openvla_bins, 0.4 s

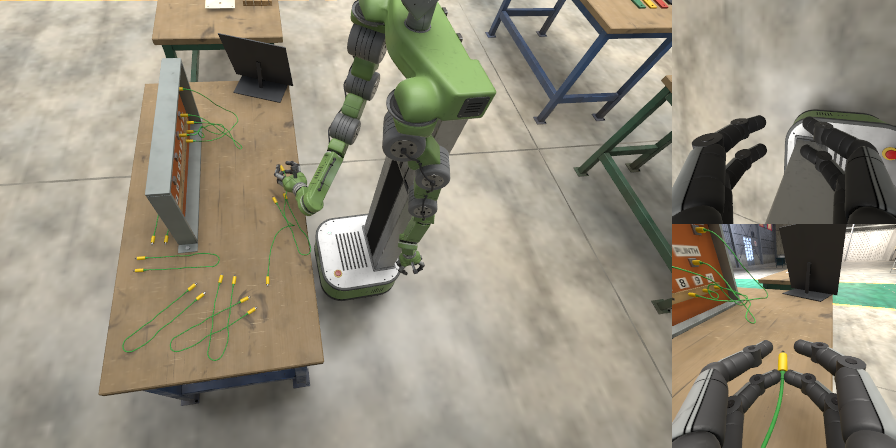R -212 -225 1479, -48 -60 64, 88 -38 30, 22, tips 18 -19 147, 18 19 146, -18 7 143, -18 -11 144. L 350 207 1693, 21 53 82, -96 26 8, 40, tips 18 28 147, 18 -28 147, -18 -28 147, -18 28 147. Base. Camera 2112, 8 -49 -87

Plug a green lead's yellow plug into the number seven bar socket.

124 147 117 127 126 124 45 128 128 128 128 128 128 128 128 128 128 128 128 128 128 128 128 128 128 82 128 128 128 128 128 128 128 128 128 128 128 128 121 113 124
